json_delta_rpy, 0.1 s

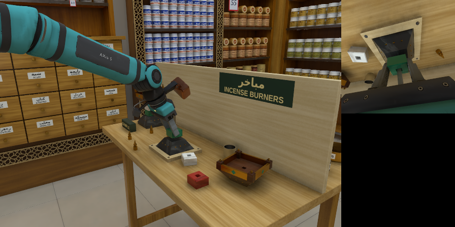R 735 27 83, 40 -11 -91, 26 97 0, 43. Camera 110 -587 395, 68 68 -27, 70 -72 -3

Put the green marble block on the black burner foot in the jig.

{"arm": {"position": {"x": -0.1, "y": 0.0, "z": -1.3}, "grip": 0.30}}
